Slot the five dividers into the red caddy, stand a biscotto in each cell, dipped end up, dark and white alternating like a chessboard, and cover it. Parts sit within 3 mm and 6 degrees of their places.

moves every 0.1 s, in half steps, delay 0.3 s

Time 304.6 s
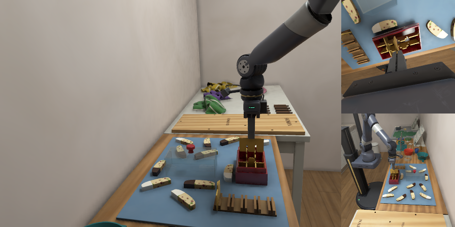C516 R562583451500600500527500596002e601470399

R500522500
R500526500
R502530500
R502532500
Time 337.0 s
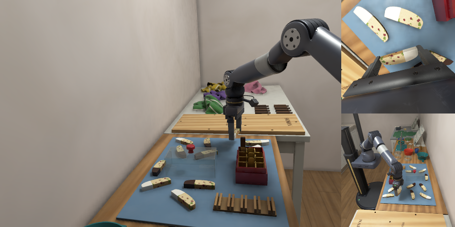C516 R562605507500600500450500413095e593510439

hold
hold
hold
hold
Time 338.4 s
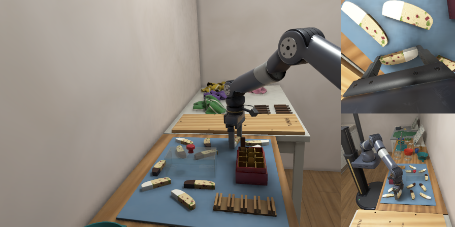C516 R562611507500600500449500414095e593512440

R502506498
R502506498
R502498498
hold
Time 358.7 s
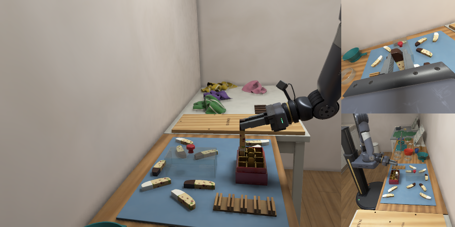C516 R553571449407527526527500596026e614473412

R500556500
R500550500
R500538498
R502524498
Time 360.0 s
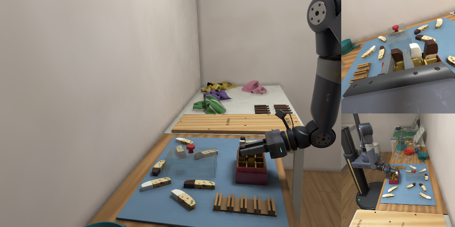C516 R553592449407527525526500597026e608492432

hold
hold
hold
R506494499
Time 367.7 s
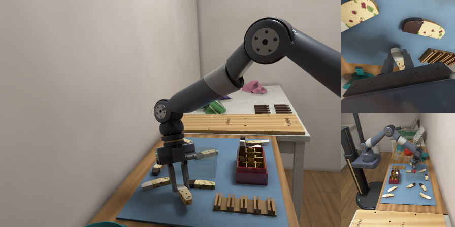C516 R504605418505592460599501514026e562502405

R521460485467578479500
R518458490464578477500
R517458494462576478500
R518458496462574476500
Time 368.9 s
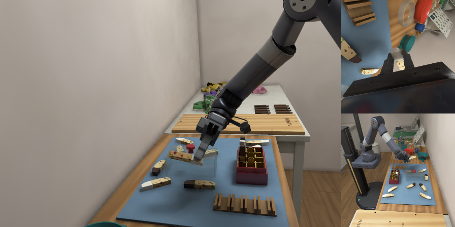C516 R515579415442554439497424435026e587482410

R527468527441560483500
R529470530439560485500
R533474529438560487500
R538474530436560490500
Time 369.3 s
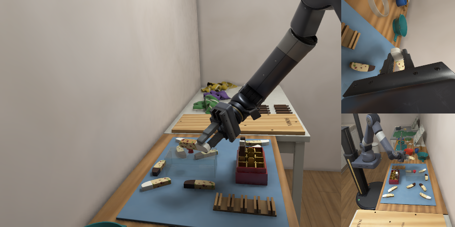C516 R520571420422541453462409483026e595477409

R540478532437556492500
R544482533435556494500
R549486534434556498500
R553488533434556500500
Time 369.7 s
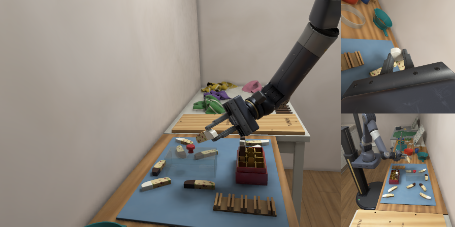C516 R527566427409531475460420545026e603473406

R556494530435556502500
R558500528435554504500
R552506523442548507500
R543508517456538506500
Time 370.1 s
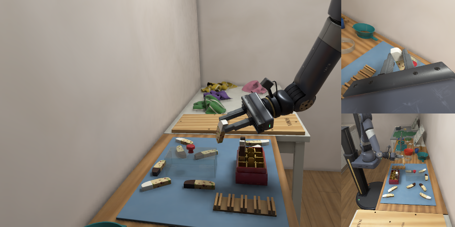C516 R537563434404527497484450585026e608470404

R533508511468526505500
R520506506480516504500
R509504502490508502500
hold
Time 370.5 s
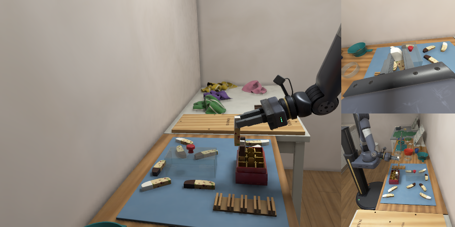C516 R549564439406527522521493597026e613468402

hold
hold
hold
hold
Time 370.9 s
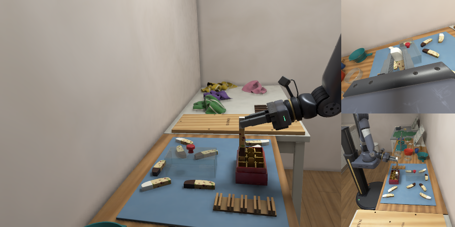C516 R551565440407527525526500596026e614468402

R498500498
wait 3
R502500500
R502502500498500498500
R504512501
R504522501
R502534500500502500500
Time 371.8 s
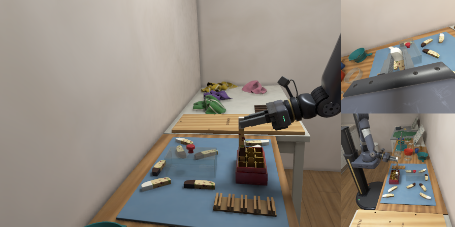C516 R550565440407527525526500596026e613468402

R500538500
R500532500
R500520500
R500510500
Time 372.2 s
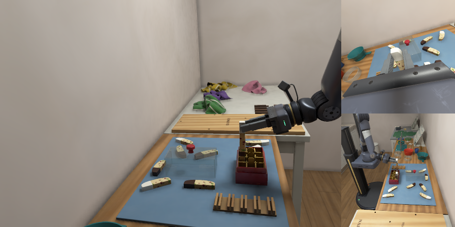C516 R551571440408528526527501596026e611473410

hold
hold
hold
R502500498
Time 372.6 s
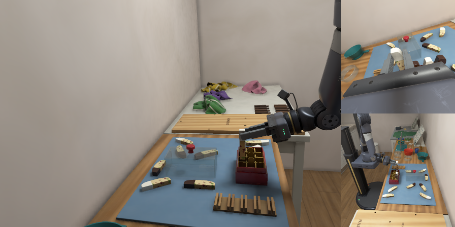C516 R551575440408528526527501596026e609475413

R502502498
R500504500
R500508500
R500510498
R502510498
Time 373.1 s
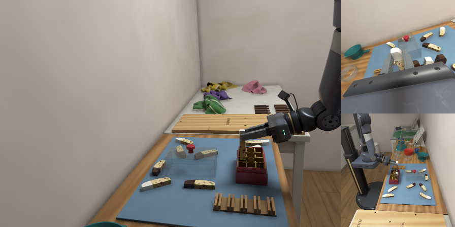C516 R551576440408528526527501596026e609475413

R502510500
R500510500
R500510500
R500510498
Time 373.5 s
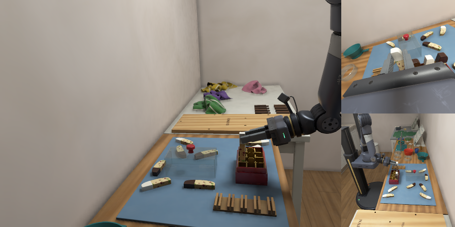C516 R551578440408528526527501596026e608477416

R502508500500498502500
R502508498
R502508500
R500506500
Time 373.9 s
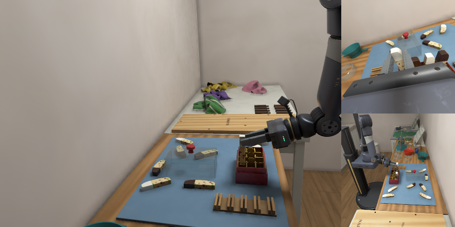C516 R551580440408528526527501596026e608479418

R500504500
hold
hold
hold
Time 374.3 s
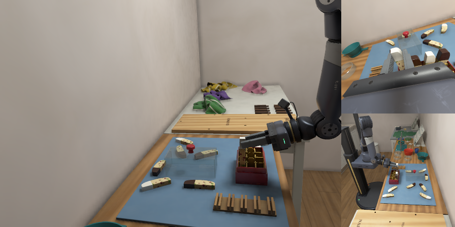C516 R551582440407527525526501596026e607481420

R500508500
R500518500
R500530500502502500500
R500536500
R500534500
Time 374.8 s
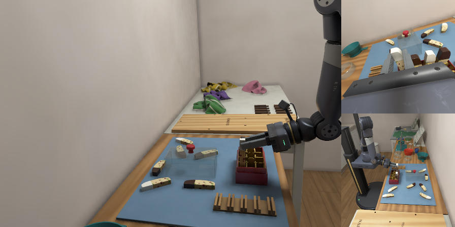C516 R551583440407527525526501596026e607482421

R500526500
R502518498
R502510498
R500504500
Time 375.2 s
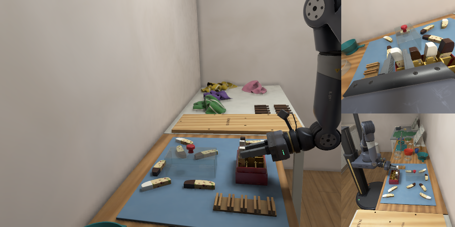C516 R551590440407527526527500596026e604489428

hold
hold
hold
R502498500500500500504
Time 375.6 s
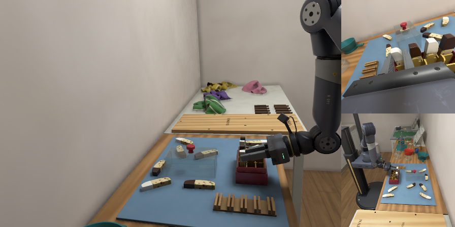C516 R551592440407527526527500596026e603492430

hold
hold
R500500498
hold
hold
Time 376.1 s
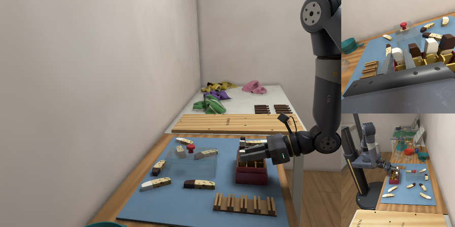C516 R551592440407527526527500596030e603492430

hold
R506494499
R510488498
R514478497502500500500
R513468495504498501500
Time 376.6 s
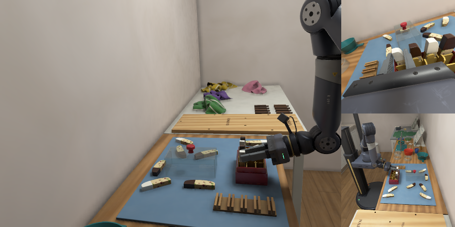C516 R551592440407527526527500596030e604491430

R503456493505492503500
R484446493507486505500
R457446491506476507500
R432452489499464506505
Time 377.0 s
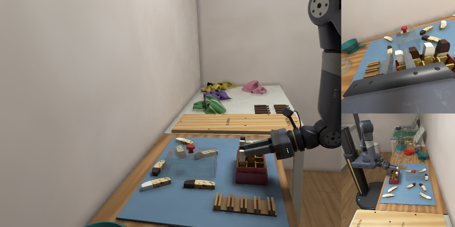C516 R553587439407526525526498597030e607487427

R413466487492450500500
R406484484488444492505
R402504483487442480500
R404516485491446469503
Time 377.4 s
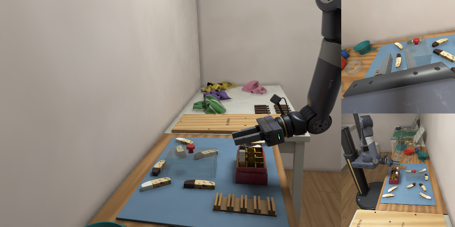C516 R540575436403523499499499600035e605480418

R407526488497454462500
R408532492502460454500
R411538497509470451500
R410542502517478449500
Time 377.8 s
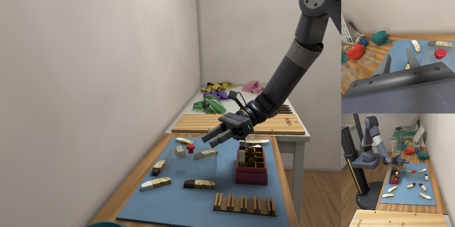C516 R521577434415537463463509593042e596483417

R413544503524488452500
R412546508530498452500
R414546511535506457500
R417546513537512463500
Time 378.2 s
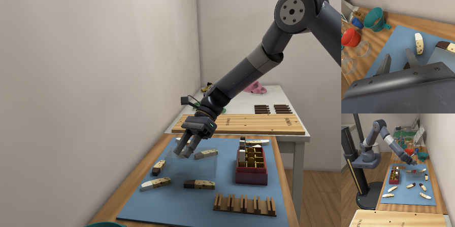C516 R498587433448571453449518584042e576493414

R429542512533516472500
R443536509531516481500
R462524506522512489500
R479516505515510493500
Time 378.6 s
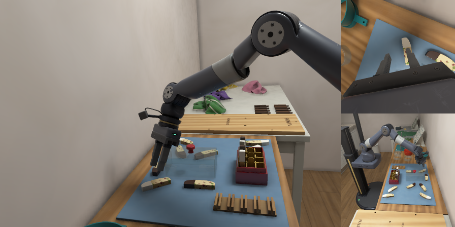C516 R480598436469592477459509591042e561505408

R493508504
hold
hold
R502498500
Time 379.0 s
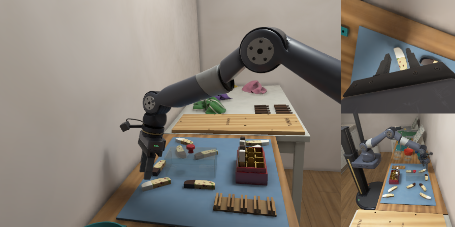C516 R474602437475596490466500594042e556510404

hold
hold
R504500499
hold
R504498501
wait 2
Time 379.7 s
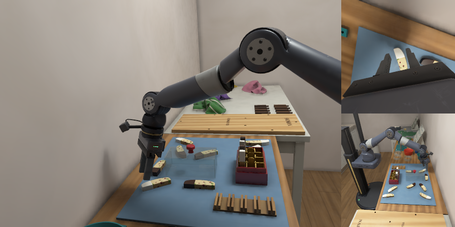C516 R474602437474596490466500594042e556510404

hold
R500506498
R500512498
R500522498
R500528498500498502500
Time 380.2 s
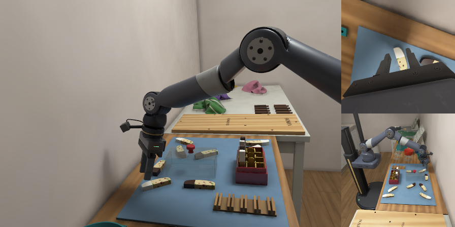C516 R474602437474596490466500594042e556510405

R500532498
R502528500
R502522500
R502516500
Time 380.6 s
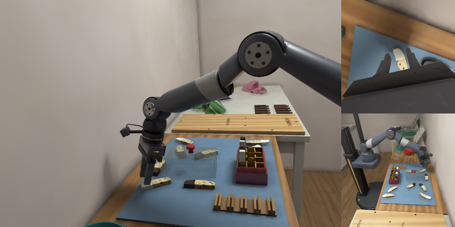C516 R474608436474596490465500594042e555513405

hold
R502500500
R502498500502500500481
hold
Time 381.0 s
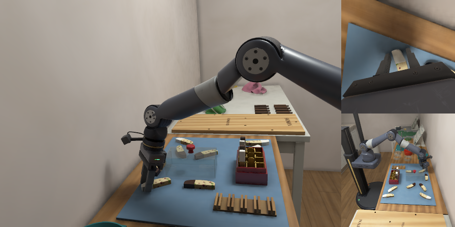C516 R474613436474596490465500594042e554515406

R502498500500500500500
hold
hold
hold
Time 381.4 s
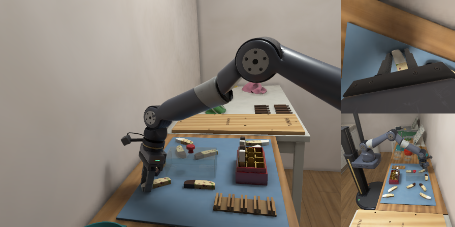C516 R474613436474596491465499594027e554515405

R502492500
R504486499
R512472497
R523458495498500500500
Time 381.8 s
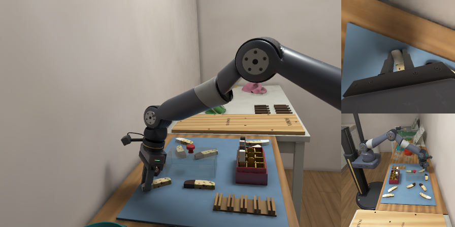C516 R474612436474596491465500594025e554515405

R537442492492498502500
R547430489486496503500
R556424485481492506500
R564420482474488512500
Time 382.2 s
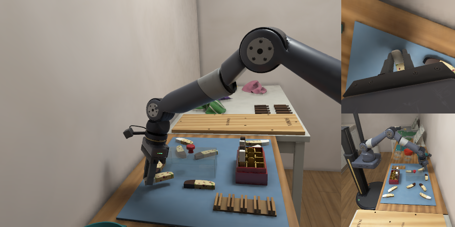C516 R478604435474596488465502594025e558506405

R566418483471486519500
R565418487470486523500
R565418489469488527500
R567418495471490533500
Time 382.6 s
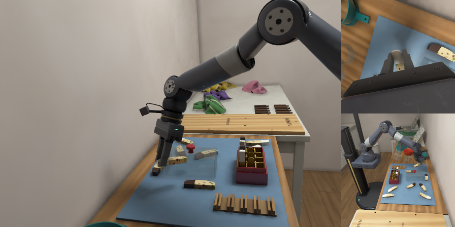C516 R491587432466589470457514589025e570492406

R568420503474494539500
R570420509477500542500
R569428515481504543500
R571432523483508545500
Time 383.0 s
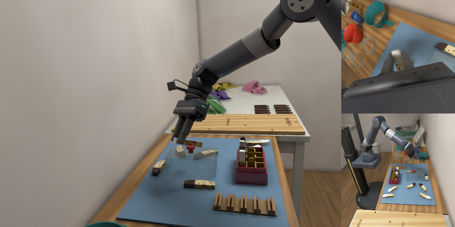C516 R504571431452573452448520583025e581485408

R573436531486514546500
R576442536488518548500
R577454542492524547500
R581464549494530546500
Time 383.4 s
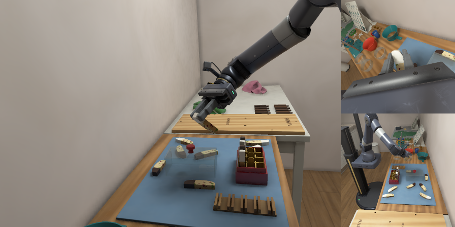C516 R519555435429546447446513583025e596478410

R582478553496534546500
R582492555495538542500
R582508555494542538500
R578522554496544536500
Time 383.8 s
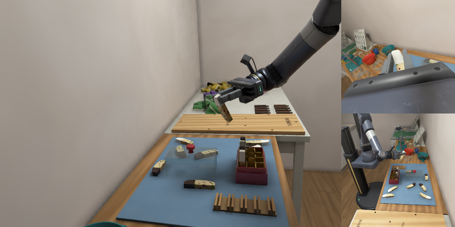C516 R538545447407510465465500594025e610476415

R571542550497544531500
R563554545497544525500
R551556536498540519500
R539552526499534513500
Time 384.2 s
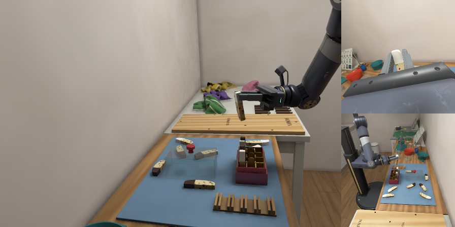C516 R553549458401486494494497600025e617480422

R524540517497524507500
R514526509499514504500
R507514503500508502500
hold
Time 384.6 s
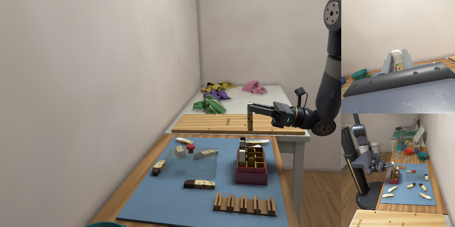C516 R564561465406473523524500597025e621494436

hold
hold
hold
hold
